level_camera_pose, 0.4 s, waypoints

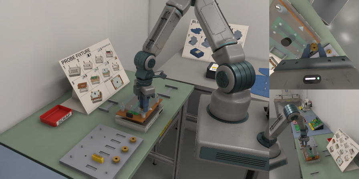R 41 608 935, -1 100 0, 42 0 -91, 27. Base. Camera 725, 0 48 88, 100 0 0
R510652484499600500542500409027 B500500500

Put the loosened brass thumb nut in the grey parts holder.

R510648484500600500542500409021
